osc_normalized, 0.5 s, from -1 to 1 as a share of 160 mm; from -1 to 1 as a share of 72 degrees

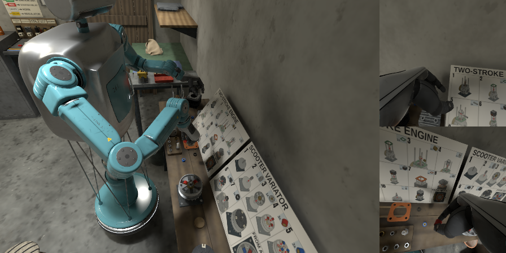R 425 -90 188, -30 31 -90, 87 -31 -39, 2, tips 15 35 124, 16 59 126, 6 45 63. L 474 267 230, 49 -52 -69, -77 -64 -7, 16, tips 15 -25 124, 15 -69 125, 6 -43 74. Base. Camera 445 -732 836, -1 75 -66, 100 6 6

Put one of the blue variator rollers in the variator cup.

[0.092, -0.669, -0.025, -0.131, -0.122, 0.199, 1.00, 0.000, 0.000, 0.000, 0.000, 0.000, 0.000, 0.000, 0.000, 0.000, 0.170, 0.631, -0.335, 0.029, 0.111, 0.128, 0.67, 0.000, 0.000, 0.000, 0.000, 0.000, 0.000, 0.000, 0.000, 0.000, 0.000, 0.000, 0.000]
